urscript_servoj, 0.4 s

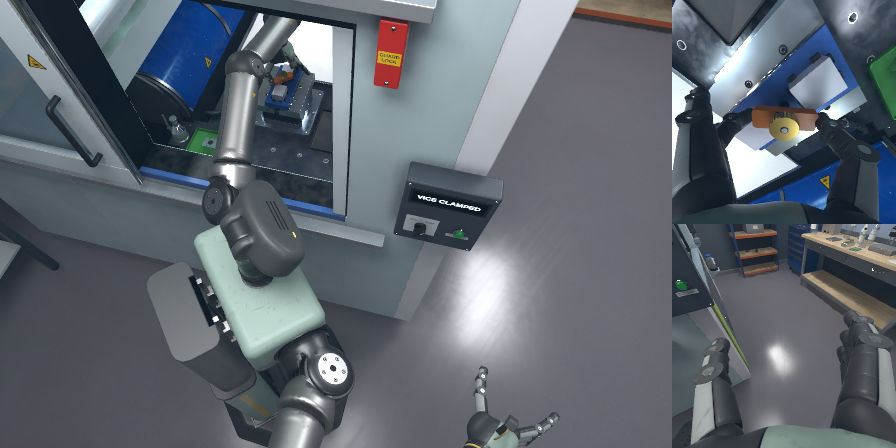R joints 60 145 -68 138 1 22 -172, 400 -453 364, 89 27 -35, 32 -94 9, 126, tips 0 -75 145, 23 74 147, 0 74 147, -23 74 147. L joints -49 127 -1 43 -66 57 74, 442 754 180, -1 -1 -100, -100 -2 1, 67, tips 0 44 144, 23 -86 142, 0 -40 146, -23 -79 145. Torso joints 718. Base. Camera 22 -381 1349, 23 41 -88, 88 -48 0
servoj([1.0442, 2.5343, -1.1789, 2.4051, 0.0163, 0.3799, -3.0084]) # right
rq_move(0) # right
set_thumb([0.000, -0.075, 0.145]) # right
set_index([0.023, 0.074, 0.147]) # right
set_middle([0.000, 0.074, 0.147]) # right
set_ring([-0.023, 0.074, 0.147]) # right
servoj([-0.8582, 2.2220, -0.0167, 0.7501, -1.1582, 0.9884, 1.2917]) # left
rq_move(120) # left
set_thumb([0.000, 0.044, 0.144]) # left
set_index([0.023, -0.086, 0.142]) # left
set_middle([0.000, -0.040, 0.146]) # left
set_ring([-0.023, -0.079, 0.145]) # left
set_torso([0.718])
set_base([0.000, 0.000, 0.0000])

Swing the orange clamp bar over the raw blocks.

servoj([-0.8597, 2.2265, -0.0226, 0.7451, -1.1592, 0.9963, 1.2884]) # left
rq_move(116) # left
set_thumb([0.000, 0.045, 0.144]) # left
set_index([0.023, -0.087, 0.141]) # left
set_middle([0.000, -0.042, 0.146]) # left
set_ring([-0.023, -0.080, 0.145]) # left
set_base([0.000, 0.000, -0.0003])
